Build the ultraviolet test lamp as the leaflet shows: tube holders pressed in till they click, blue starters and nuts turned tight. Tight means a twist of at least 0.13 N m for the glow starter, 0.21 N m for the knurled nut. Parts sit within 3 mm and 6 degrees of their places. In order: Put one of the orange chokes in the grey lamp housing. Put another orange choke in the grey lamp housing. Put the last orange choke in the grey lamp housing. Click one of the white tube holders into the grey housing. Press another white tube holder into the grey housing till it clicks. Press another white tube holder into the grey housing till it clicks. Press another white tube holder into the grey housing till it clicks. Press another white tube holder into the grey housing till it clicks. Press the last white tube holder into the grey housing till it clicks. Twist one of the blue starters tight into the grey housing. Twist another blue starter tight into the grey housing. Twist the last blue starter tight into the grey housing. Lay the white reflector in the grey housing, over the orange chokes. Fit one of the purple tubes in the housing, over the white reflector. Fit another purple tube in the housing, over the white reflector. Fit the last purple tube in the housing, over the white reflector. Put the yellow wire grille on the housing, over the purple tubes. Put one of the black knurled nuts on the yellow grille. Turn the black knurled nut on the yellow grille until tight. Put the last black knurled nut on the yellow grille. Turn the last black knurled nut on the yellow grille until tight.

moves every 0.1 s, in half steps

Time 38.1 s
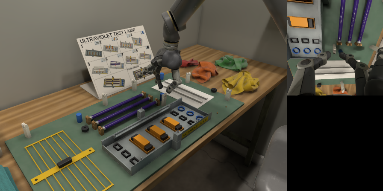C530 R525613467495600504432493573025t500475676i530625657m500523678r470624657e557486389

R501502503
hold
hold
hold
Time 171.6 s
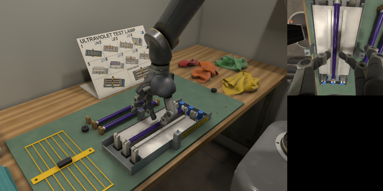C530 R514614415501600498432502573023t500475676i530599674m500522678r470598675e557471370

R473452522496500499500i500520488r500517490
R457462538495500496500i500518488r500516489
R435478555496500494500i500513490r500515489
R421492567494500494500i500508493r500511491
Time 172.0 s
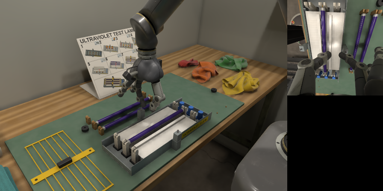C530 R503607425504600495432507573022t500476676i530621660m500522678r470620661e554473372

R412498573494500494500i500505496r500507494
R412502575494500494500t500499500
R418506568494498494500
R425512560495500496500
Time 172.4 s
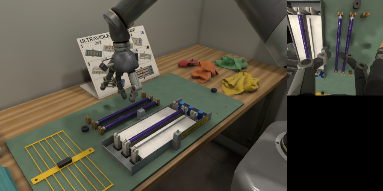C530 R484608440510599489433515572023t500476676i530625657m500522678r470624657e540489385

R443526546499500497500
R463538531
R481546517500500500500
R496546505i500500499
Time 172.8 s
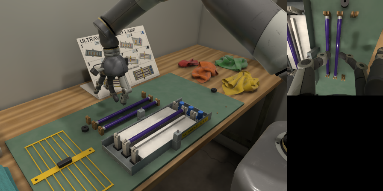C530 R477617446512598487433517572023t500475676i530624657m500522678r470624657e531502392

R502536501
R500520500i500501499
R500508500
R500502500
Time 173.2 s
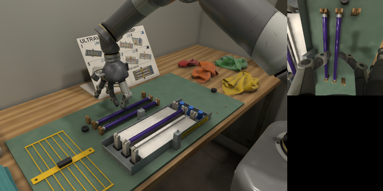C530 R478621446511599488433517572023t500475676i530625656m500522678r470624657e531504393

hold
hold
hold
R498508499
R498518499
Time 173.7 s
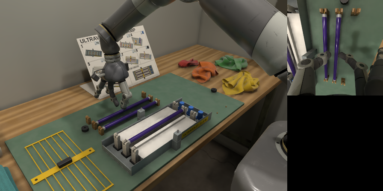C530 R477621446511599488433516572023t500475676i530625657m500522678r470624657e530504393

R499530497
R498536499
R500530500
R500518500
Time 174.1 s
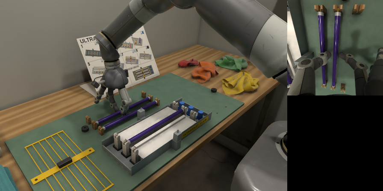C530 R477628446511599488433517572023t500475676i530625657m500522678r470624657e529508395

hold
hold
hold
Rt500504500m500495500
Rt500505500m500494500
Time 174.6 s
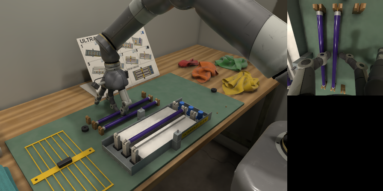C530 R477629446511599488433516572023t500475676i530625657m500522678r470624657e529508395

hold
Rt500505500m500494499
Rt500505500m500499499
Rt500499500m500498499
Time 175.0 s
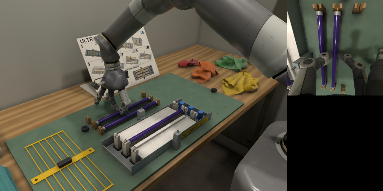C530 R477629446511599488433516572012t500481676i530625657m500517678r470624657e529508395

Rt500502499i500498502m500493498r500499501
Rt500505498i500493506m500488496r500494505
Rt500508497i500493506m500485495r500493506
Rt500508497i500492506m500487495r500492506
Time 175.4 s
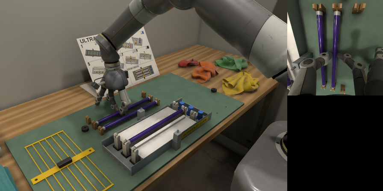C530 R477629446511599488433516572011t500481676i530621660m500515678r470621660e529508395

Rt500508497i500492506m500487495r500492506
Ri500492506r500492506
Rt500508497i500492505r500492505
Ri500492505r500492505
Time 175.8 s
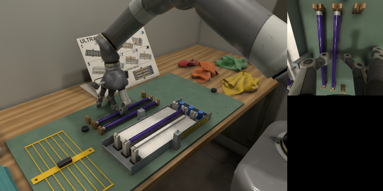C530 R477629446511599488433516572010t500482676i530610668m500515678r470610668e529508395

R501498498i500492505r500492505
R500494500i500492505r500492505
R500486500i500492504r500492504
R502474501
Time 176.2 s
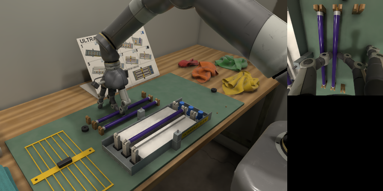C530 R477628446511599488433516572010t500482676i530600674m500515678r470600674e529508395

R502456501r500495502
R501442498i500496501r500496502
R505434493
R514432484500500500500
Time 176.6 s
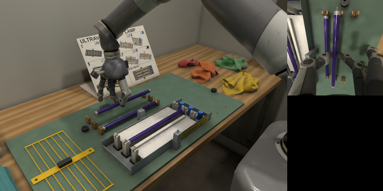C530 R477616445511599488433516572010t500482676i530595676m500515678r470595676e532501392

R531446467
R545464450
R560482432
R571494421
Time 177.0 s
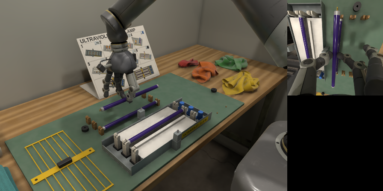C530 R487608435510599489433515572010t500482676i530594676m500515678r470594677e540487383

R572504424
R562512433
R543522452
R525526471
